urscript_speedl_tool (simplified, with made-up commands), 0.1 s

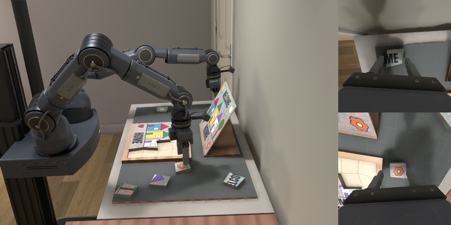R 12 643 1098, 0 100 0, 23 0 -97, 65. L 206 649 1629, 15 99 -2, -16 0 -99, 60. Base. Camera 697, -2 39 92, 100 6 0

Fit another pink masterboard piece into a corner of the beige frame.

right: speedl(in_tool([-0.005, 0.032, 0.023, 0.00, 0.00, 0.00]), a=5)
right: rq_move(104)
left: speedl(in_tool([0.000, 0.000, 0.000, 0.00, 0.00, 0.00]), a=5)
left: rq_move(115)
set_base([0.000, 0.000, 0.00])
